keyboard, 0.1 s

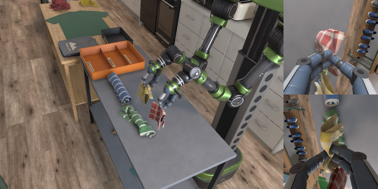R 76 831 1043, -34 93 -16, 85 38 37, 0, tips 0 -10 145, 12 6 147, -12 5 148. L 155 832 879, -33 93 -17, -82 -38 -43, 0, tips 0 6 145, 12 -5 147, -12 -5 147. Base. Camera 1083, 4 65 76, 100 -5 0

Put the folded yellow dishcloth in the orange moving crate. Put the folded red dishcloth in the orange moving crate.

B 0 -28 0.1
